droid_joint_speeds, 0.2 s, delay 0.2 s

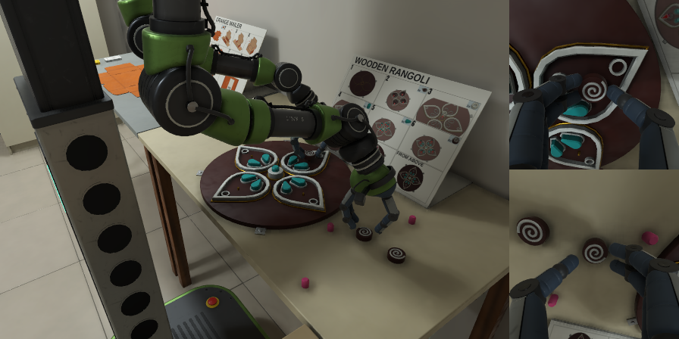R joints 6 -16 89 -40 -56 -106, 364 -310 39, 0 0 -100, -46 89 1, 37, tips 0 -28 146, 12 26 147, -12 27 147. L joints -28 3 72 13 -36 160, 466 -3 47, 0 0 -100, 76 -65 0, 29, tips 0 24 146, 12 -22 147, -12 -22 147. Torso joints 808. Base. Camera -180 -726 598, 45 72 -53, 83 -56 -5

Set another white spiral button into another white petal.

[0.01, 0.05, -0.16, -0.05, 0.08, 0.08, 0.67, 0.000, 0.000, 0.000, 0.000, 0.000, 0.000, 0.000, 0.000, 0.000, 0.00, 0.02, -0.08, 0.02, 0.05, -0.02, 0.89, 0.000, 0.000, 0.000, 0.000, 0.000, 0.000, 0.000, 0.000, 0.000, 0.000, 0.000, 0.000, 0.00]
